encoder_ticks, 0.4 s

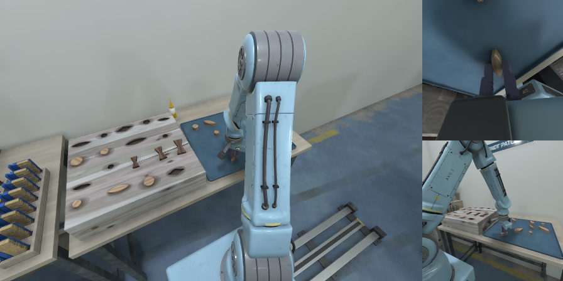R joints 25 28 2 125 -10 31 17, 433 -165 31, 1 0 -100, -73 -68 -1, 15. Torso joints 399. Base. Camera 12 148 629, 63 -32 -71, -45 -89 0
2337,2363,2070,3468,1938,2406,2238,15,399,0,0,2048

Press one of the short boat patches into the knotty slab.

2337,2348,2071,3464,1934,2426,2231,0,399,0,0,2048
